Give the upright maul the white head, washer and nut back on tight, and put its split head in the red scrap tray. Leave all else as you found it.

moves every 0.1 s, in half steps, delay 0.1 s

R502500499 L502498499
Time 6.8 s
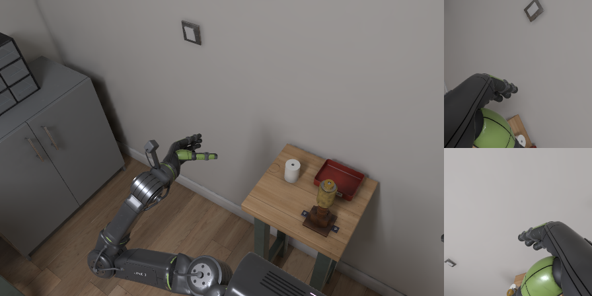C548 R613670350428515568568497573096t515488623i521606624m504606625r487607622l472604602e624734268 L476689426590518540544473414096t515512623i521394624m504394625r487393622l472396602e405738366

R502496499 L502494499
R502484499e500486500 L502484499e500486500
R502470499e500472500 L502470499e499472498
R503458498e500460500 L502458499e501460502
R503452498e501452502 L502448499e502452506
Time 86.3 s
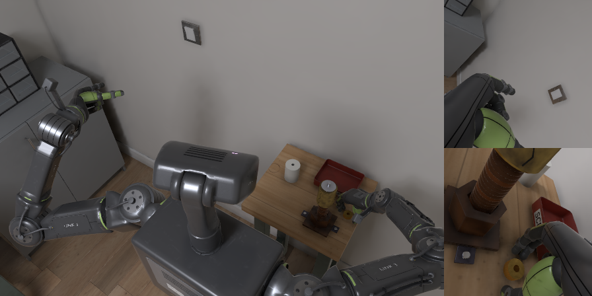C548 R592780421500600500449500586046t515516624i523576625m506576625r490540564l478540558e606694338 L411656454573518566569473432072t515512623i515395624m506457574r490460566l479461560e362705375

R502472499t500500501i500501500m500501500r500500501l500500501
R502458499t499494501e503468495
R499458498r500500502l500500502
R499466498t500496500r500500501
R501482498
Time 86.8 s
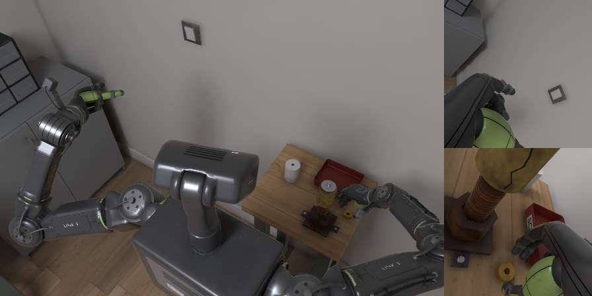C548 R592772421500600500449500586042t515519624i523575625m506575625r490540566l479539560e607688336 L411656454573518566569473432072t515512623i515395624m506457574r490460566l479461560e362705375

R500492500
R500498500
hold
hold
hold
hold
R500498500
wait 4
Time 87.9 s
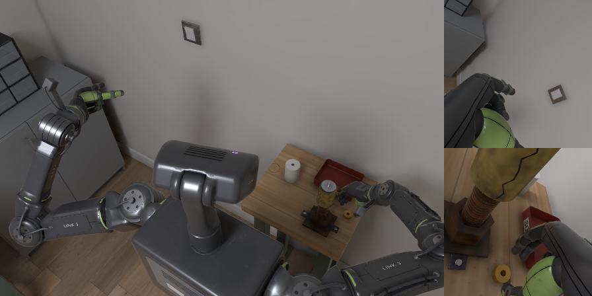C548 R592770421500600500449500586043t515518624i524576625m506576625r490540566l478539560e607687336 L411656454573518566569473432072t515512623i515395624m506457574r490460566l479461560e362705375

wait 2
L504498499
L513496501499504498500
L524494503499510498500
R500500500 L538494508499516496500
L553492510498522492500
L567490510497528490500e498478530
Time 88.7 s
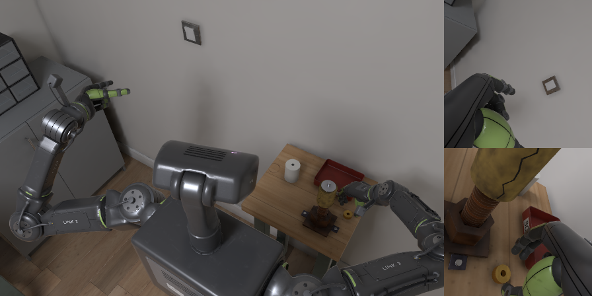C548 R592770422500600500449500586043t515518624i524576625m506576625r490540566l478539560e607687336 L418656455579516559561471426072t515512623i515395624m506457574r490460566l479461560e362703378

L581490508495532489500e497472532
L592490502492536488500
L601488498491542484500
L609488495486546481500e507472560
L618488489481546476500e510468564
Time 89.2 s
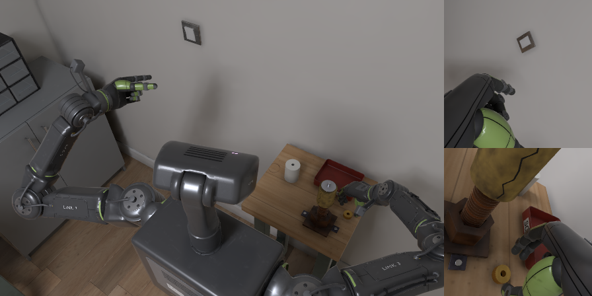C548 R592770422500600500449500586043t515518624i524576625m506576625r490540566l478539560e607687336 L443653456596508527528459413072t515512623i515395624m506457574r490460566l479461560e362697390

L621488479476548474500e516470568
L621488473471550471500
L622486469464550471500
L619488465458548469500
L615488465449546469500
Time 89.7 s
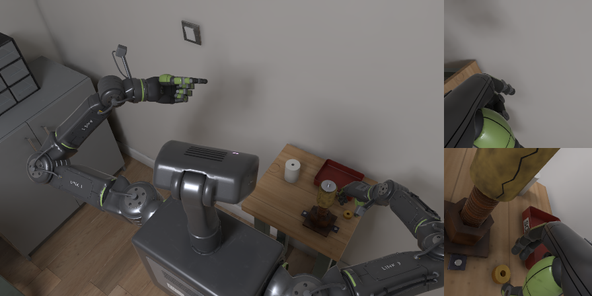C548 R592771422500600500449500586043t515518624i524576625m506576625r490540566l478539560e607687336 L477649448597483483475435428072t515512623i515395624m506457574r490460566l479461560e368688411

L613488467441544469500
L613492472435540471500
L609498481428534475500
L609506487424528481500
L610516493419524486500e591506571
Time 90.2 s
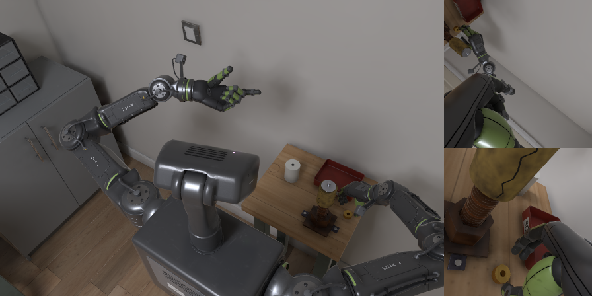C548 R592771422500600500449500586043t515518624i524576625m506576625r490540566l478539560e607687336 L508646442577442474438422491072t515512623i515395624m506457574r490460566l479461560e385684434

L612528499412518490500e595508562
L615536508403512497500
R499498496 L615544515397506503500
L614548521386500510500
L612554526375496515500
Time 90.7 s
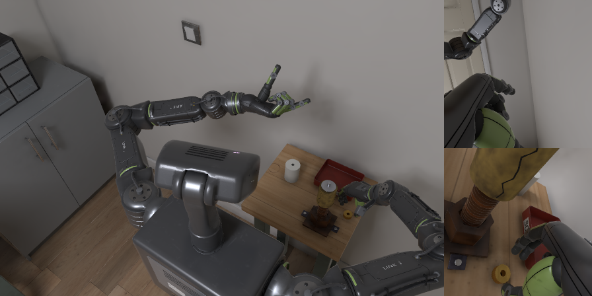C548 R592771422500600500449500586043t515518624i524576625m506576625r490540566l478539560e607687336 L540656446573436525437452561072t515512623i515395624m506457574r490460566l479461560e413688451

L605560524370490519500
L592564515371484521500
L576566503375480522500
Re501502502 L561566488383478521500e587486498
L547564476394474522500
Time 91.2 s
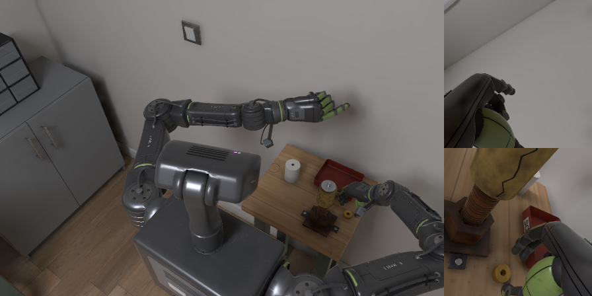C548 R592771422500600500449500586043t515518624i524576625m506576625r490540566l478539560e607687336 L567678452570516570429527565072t515512623i515395624m506457574r490460566l479461560e442688456

L534560465405470523500e574476489
L525562455413468523500e565472487
L515554450424468524500e560476485
L505550446433468526500e557476481
L498548444441466526500e551480481
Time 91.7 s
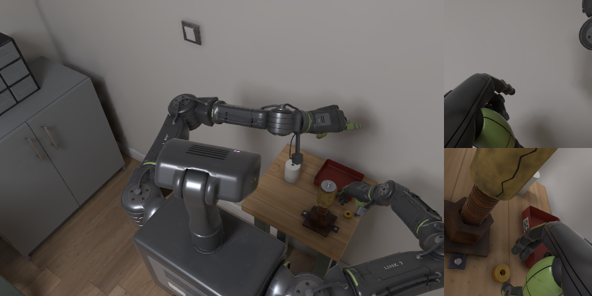C548 R592771421500600500449500586043t515518624i524576625m506576625r490540566l478539560e607687336 L574698440541580543409542508072t515512623i515395624m506457574r490460566l479461560e462681453

L492538444449468525500e550482479
L489532447457470525500e543488481
L486526452467472522500e538486481
L485522456473474520500e532486482
L486516465478478517500e529488483
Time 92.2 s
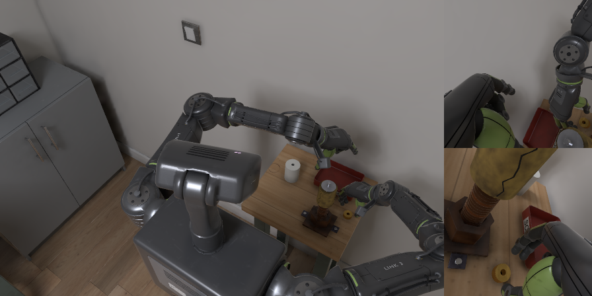C548 R592771421500600500449500586043t515518624i524576625m506576625r490540566l478539560e607687336 L571709424512599512407515467072t515512623i515395624m506457574r490460566l479461560e474677447

L485510471483484513500
L488508479489488512500
L491504484492492509500
L493502492497496503500
L495500497500498500500
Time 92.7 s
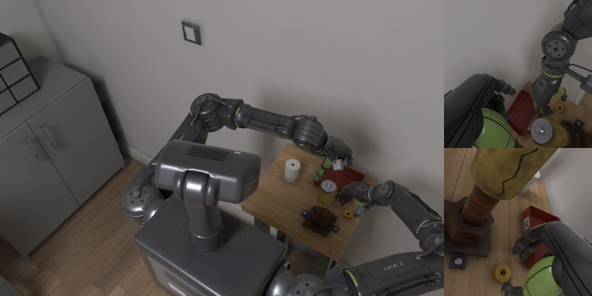C548 R592771421500600500449500586043t515518624i524576625m506576625r490540566l478539560e607687336 L568712417500600500411500454072t515512623i515395624m506457574r490460566l479461560e479675444

L496498499
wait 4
L496496499
hold
L496496499
hold
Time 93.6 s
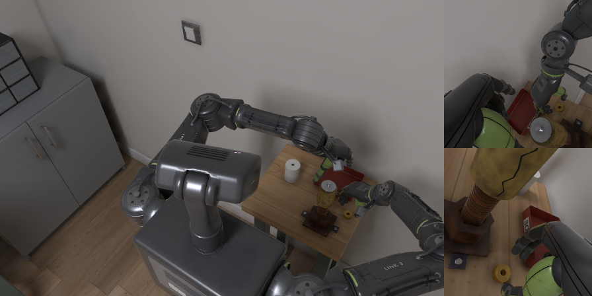C548 R592771421500600500449500586043t515518624i524576625m506576625r490540566l478539560e607687336 L568712417500600500411500454072t515512623i515395624m506457574r490460566l479461560e480675444

L496498499
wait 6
Lt500498501i500504501
L498500499t500488502i500517499
L498504499t500488501i500517497
L496508499t500487500i500514492
L496508499t500492500i501512484
L496508499i500505493
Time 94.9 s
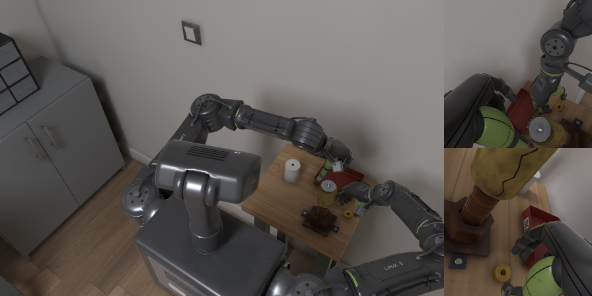C548 R592771421500600500449500586043t515518624i524576625m506576625r490540566l478539560e607687336 L568713417500600500411500454050t515500626i515413621m506457574r490460566l479461560e479675444

L496508499t500499497i500504492
L498508499t500495493i500502496
L498508499t501489485
L498508499t501487490i500503500
L496510501t501482498i502513496m500500498r500500498l500499498
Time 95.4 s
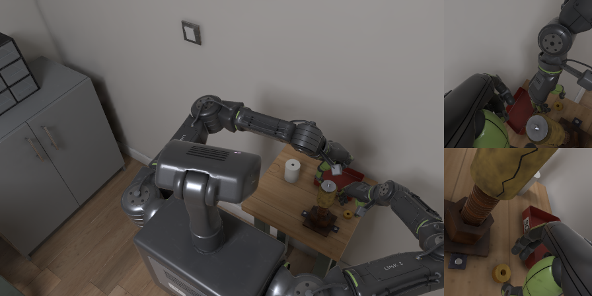C548 R592771421500600500449500586043t515518624i524576625m506576625r490540566l478539560e607687336 L568716417500600500411500454035t516490618i516422608m506457574r490460566l479461560e479677445

L496510499t499501499i500499500m500499500r499500500l500499500
L496508499t499503494m500500501
L498508499r500500501l500500501
L498508499
L496508499
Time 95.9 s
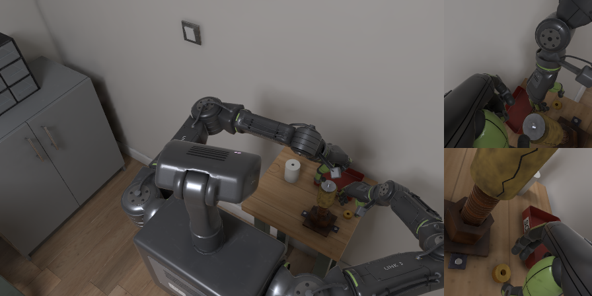C548 R592771421500600500449500586043t515518624i524576625m506576625r490540566l478539560e607687336 L568719417500600500411500454029t516484609i516423608m506457574r490460566l479460559e479679445

L496508499
L498508501
L498504501
L496502499
Le498496501
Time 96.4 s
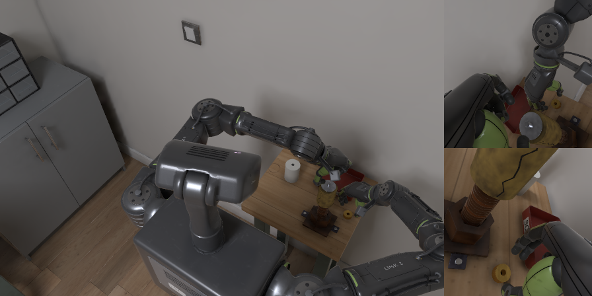C548 R592771421500600500449500586043t515518624i524576625m506576625r490540566l478539560e607687336 L568722417500600500411500454030t516484607i516422608m506457575r490460566l478461560e479680445

hold
hold
hold
L498504501
L498512501
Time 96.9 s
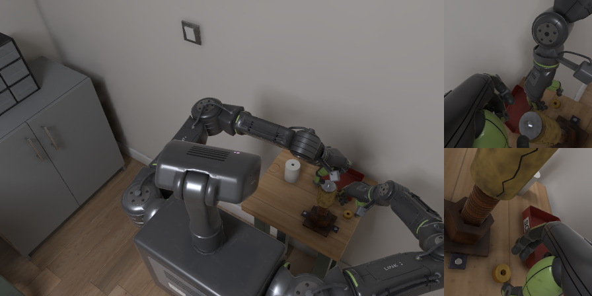C548 R592771421500600500449500586043t515518624i524576625m506576625r490540566l478539560e607687336 L568722417500600500411500454030t516484607i516422608m506457575r490460566l478461560e479680445

L496522501
L497528503
L497528503
L496526501
L498520501
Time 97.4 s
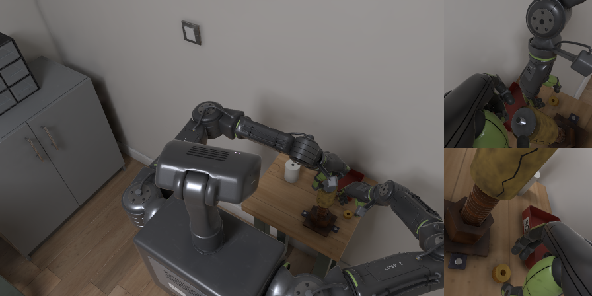C548 R592771421500600500449500586043t515518624i524576625m506576625r490540566l478539560e607687336 L568729418500600500411500454030t516484607i516422608m506457575r490460566l478461560e479684446

L498514499
L498510499
L498506499
hold
hold
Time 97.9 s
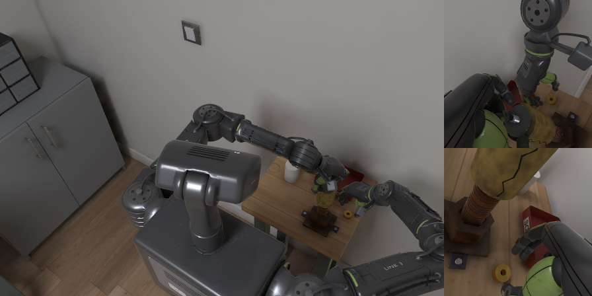C548 R592771421500600500449500586043t515518624i524576625m506576625r490540566l478539560e607687336 L568733418500600500411500454030t516484607i516422608m506457575r490460566l478461560e479686446

Lt501497499i501505500
Lt501496499
Li501505500
Lt500495500i500505500
Lt500499500i500501500
Lt500499499i500502499m500500499r500500499
Lt500497499i500504498m500500497r500500497l501500497
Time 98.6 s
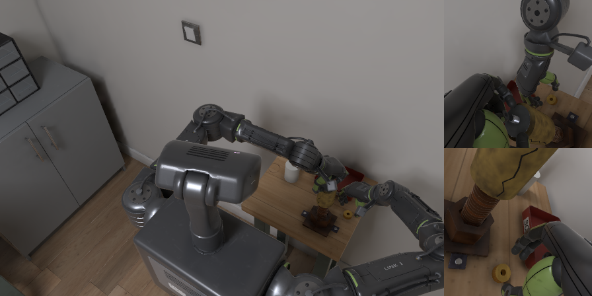C548 R592771421500600500449500586043t515518624i524576625m506576625r490540566l478539560e607687336 L568733418500600500411500454024t516481607i517427608m506457574r490460566l478461559e479686446

L496496499
L496492499m500500497r500500497
L498484499t500498499i500503499m500500497r500500497l500500498
L498478499m500500497l500500498
L498472499m500500497r500499498l500499498
L496470501
